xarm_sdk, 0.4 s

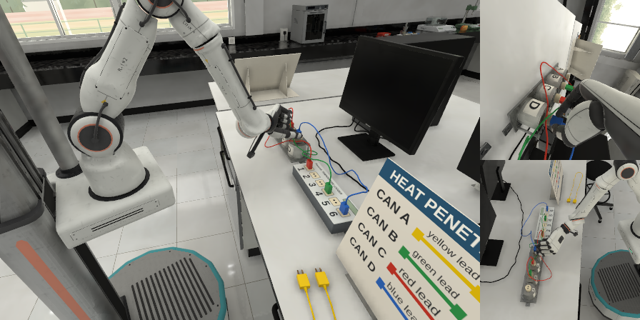R 723 -43 111, 84 -30 -44, 32 95 -3, 6, tips 21 49 176, 23 88 179, 9 63 89, -15 61 80, -31 59 73. Camera 75 -687 590, 42 71 -56, 85 -53 -4
arm.set_servo_cartesian([722.8, -42.7, 110.5, -176.4, 63.5, 164.5])
arm.set_gripper_position(36)
arm.move_thumb(20.7, 48.6, 175.6)
arm.move_index(23.1, 88.0, 179.4)
arm.move_middle(9.2, 63.4, 89.4)
arm.move_ring(-14.6, 61.0, 79.8)
arm.move_little(-31.4, 59.1, 72.7)

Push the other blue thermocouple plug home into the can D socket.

arm.set_servo_cartesian([722.9, -43.4, 109.8, -175.5, 63.4, 165.4])
arm.set_gripper_position(118)
arm.move_thumb(21.6, 36.8, 176.5)
arm.move_index(21.3, 94.4, 178.1)
arm.move_middle(8.3, 61.5, 105.0)
arm.move_ring(-14.5, 57.0, 92.8)
arm.move_little(-30.2, 56.2, 80.3)
